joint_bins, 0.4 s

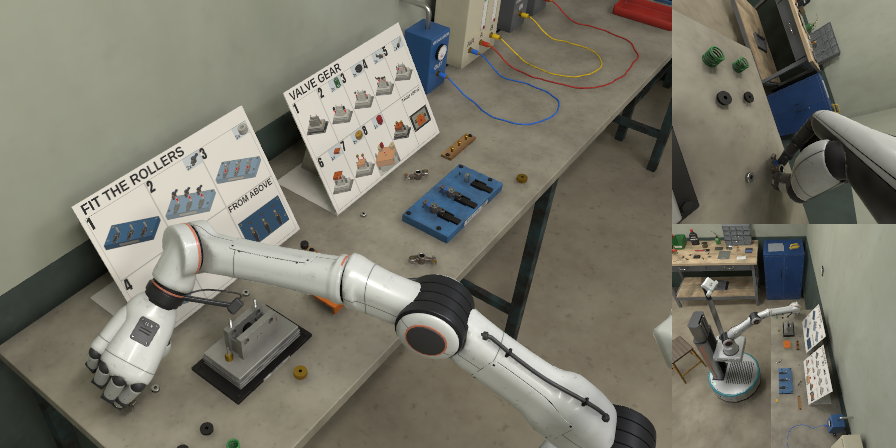R joints -22 51 45 22 82 -141, 734 446 33, 37 26 -89, -49 87 4, 3, tips 21 48 177, 22 83 179, 9 62 97, -14 58 86, -30 57 77. Torso joints 346. Base. Camera -51 740 1099, 51 -54 -67, -72 -69 0

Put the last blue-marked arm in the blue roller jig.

128 91 162 129 95 176 0 128 128 128 128 128 128 128 128 128 128 128 128 128 128 128 128 128 128 128
